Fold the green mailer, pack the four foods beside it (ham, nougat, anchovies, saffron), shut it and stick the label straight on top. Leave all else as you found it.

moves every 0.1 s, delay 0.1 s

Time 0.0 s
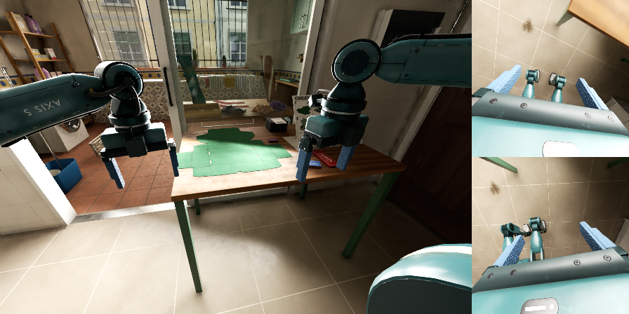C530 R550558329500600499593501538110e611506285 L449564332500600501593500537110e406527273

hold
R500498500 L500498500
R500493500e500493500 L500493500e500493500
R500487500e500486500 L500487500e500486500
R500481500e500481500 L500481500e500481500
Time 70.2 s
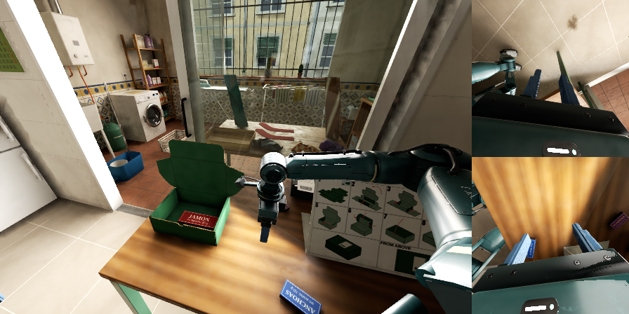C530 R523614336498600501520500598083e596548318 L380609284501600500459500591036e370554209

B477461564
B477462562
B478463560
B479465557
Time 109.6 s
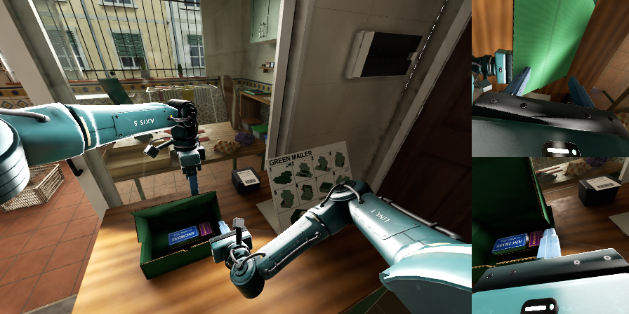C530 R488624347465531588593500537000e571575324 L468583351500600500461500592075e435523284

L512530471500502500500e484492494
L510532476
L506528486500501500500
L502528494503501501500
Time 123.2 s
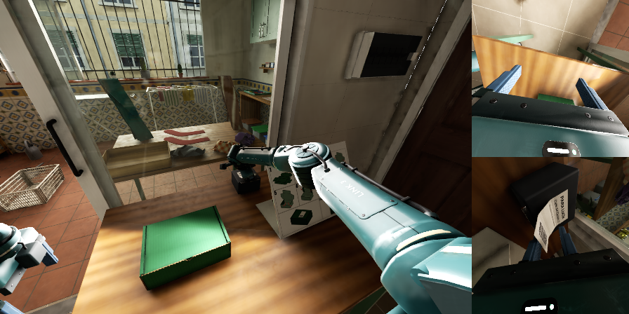C530 R518623417529579554470454583029e545553331 L395610294500600500461500592109e372533227

R502503494
R502503494500500499483
R503504494
R502503494499500500500
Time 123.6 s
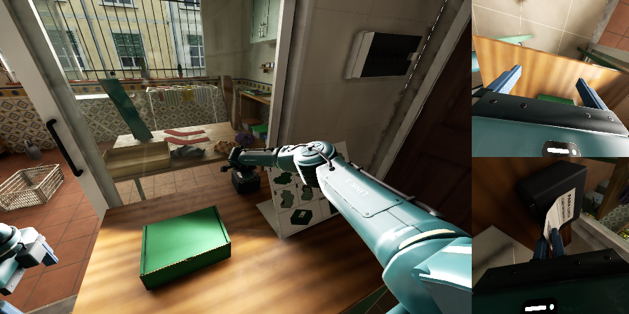C530 R519624414529579554469455584003e548553331 L395610294500600500461500592109e372533227

R501501497
R500499499
R500493501
R499484503
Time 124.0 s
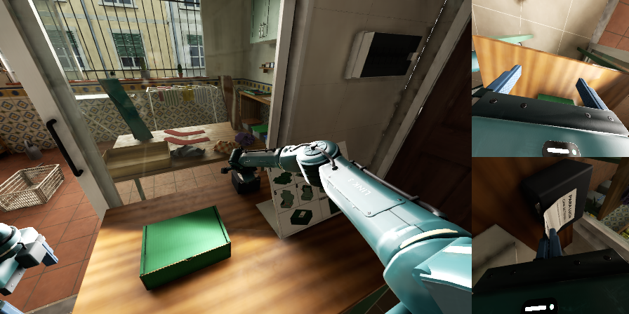C530 R519625413529580553469455584000e549552331 L394610294500600500461500592109e372533227

R498472507
R496462511e492482501
R495454514
R494453514
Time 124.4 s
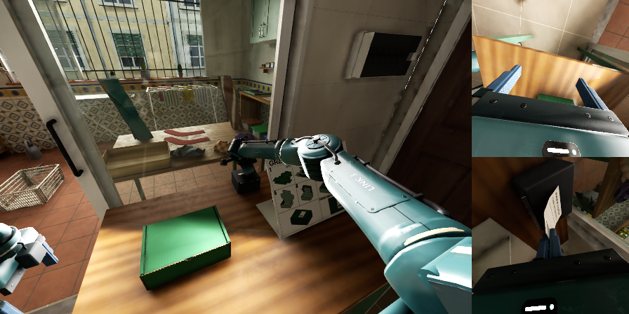C530 R518614416529580553469455584000e548547331 L394610294500600500461500592109e372533227

R496470509
R499489503
hold
hold
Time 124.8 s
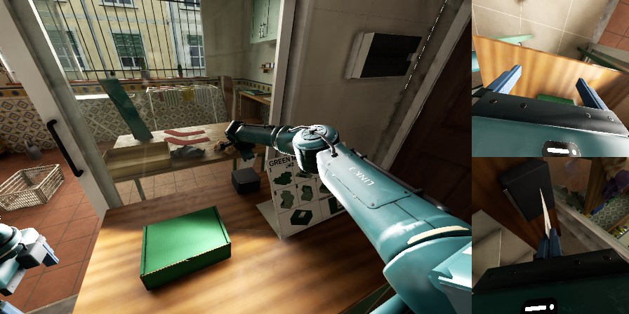C530 R517602420529580553469455584000e545543331 L395610294500600500461500592109e372533227

R482496481503500500500
R465492462505500501500
R457489451506500502500e507476497
R457491448506500503500e499479497
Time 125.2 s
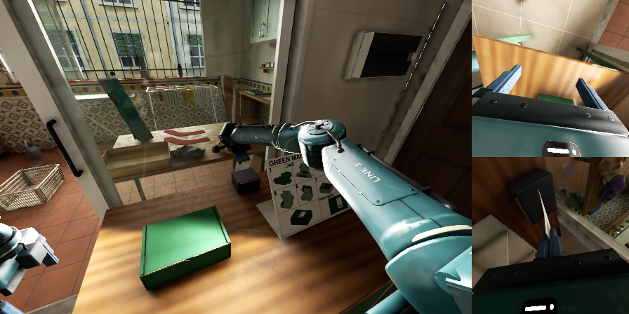C530 R509600412528578556469452582000e547539331 L394610294500600500461500592109e372533227

R456496445506499502500e491485497
R458500443506499502500e486490497
R460503442506499502500e481495497
R461506441506499503500e475497496
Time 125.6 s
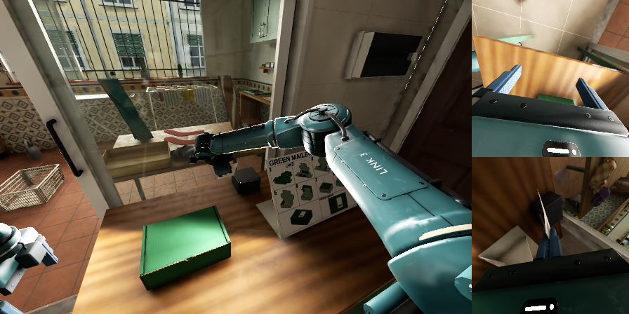C530 R492597389525573563470444577000e545532330 L394609294500600500461500592109e372533227

R462508441506500503500e468499494
R463509441506500502500
R463510441505499502500
R464510442505499502500
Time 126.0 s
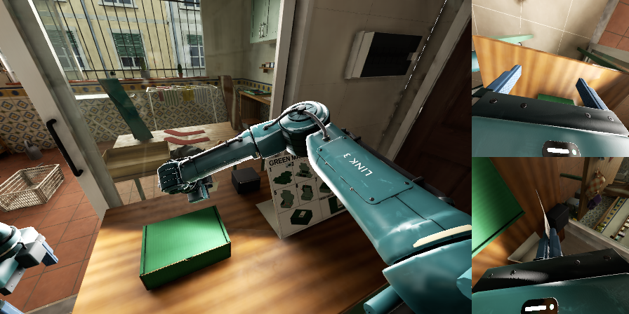C530 R476600363522568570472436571000e533531327 L394609294500600500461500592109e372533227

R468509448505499502500
R473507457505499502500e464507484
R484504474e477505489
R494501490e490502495
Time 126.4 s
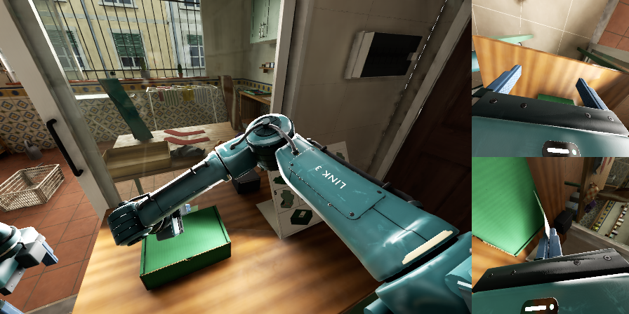C530 R463603341519563575473430566000e516535321 L395609294500600500461500592109e372533227

hold
hold
R500512501
R500523500
